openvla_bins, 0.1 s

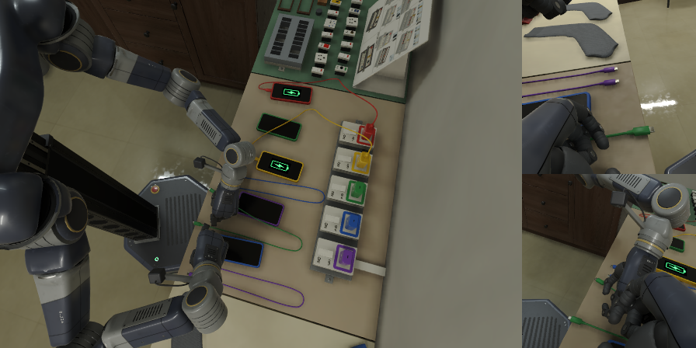R -166 188 758, -39 22 90, 27 -90 34, 10, tips 17 28 107, 18 65 108, 6 43 75, -10 40 66, -22 39 60. L -154 117 916, -40 33 86, 0 -93 36, 11, tips 18 -28 106, 18 -66 108, 6 -44 74, -9 -40 66, -21 -39 59. Base. Camera 920, -4 -36 -93

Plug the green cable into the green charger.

128 128 128 128 128 128 27 128 128 128 128 128 128 128 128 128 128 128 128 128 128 128 136 127 129 129 134 144 27 128 128 128 128 128 128 128 128 128 128 128 128 128 128 128 128 128 128
